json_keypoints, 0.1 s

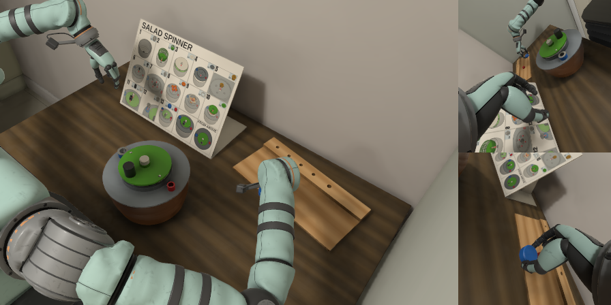R 532 -293 89, 1 -1 -100, 83 56 0, 19, tips 13 18 104, 13 61 105, 5 37 53. L 465 205 226, 0 0 -100, -17 99 0, 24, tips 13 -14 104, 13 -64 105, 6 -36 62. Base. Camera -8 -572 878, 54 40 -74, 62 -78 3
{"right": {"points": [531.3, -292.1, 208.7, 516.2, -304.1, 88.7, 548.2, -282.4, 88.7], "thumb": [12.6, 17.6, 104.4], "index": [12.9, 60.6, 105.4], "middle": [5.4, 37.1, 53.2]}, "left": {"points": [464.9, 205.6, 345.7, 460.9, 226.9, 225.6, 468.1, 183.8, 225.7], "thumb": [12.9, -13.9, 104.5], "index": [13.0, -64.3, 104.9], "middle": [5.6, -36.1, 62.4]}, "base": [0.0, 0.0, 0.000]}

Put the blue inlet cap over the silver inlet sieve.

{"right": {"points": [511.4, -249.4, 232.1, 501.5, -255.6, 112.1, 520.9, -242.7, 112.1], "thumb": [13.5, 28.9, 102.3], "index": [14.1, 49.6, 103.3], "middle": [5.4, 37.2, 53.1]}, "left": {"points": [465.1, 205.5, 345.7, 461.0, 226.9, 225.6, 468.4, 183.4, 225.8], "thumb": [12.7, -13.1, 104.7], "index": [13.0, -64.9, 104.9], "middle": [5.6, -36.2, 62.5]}, "base": [0.0, 0.1, 0.000]}
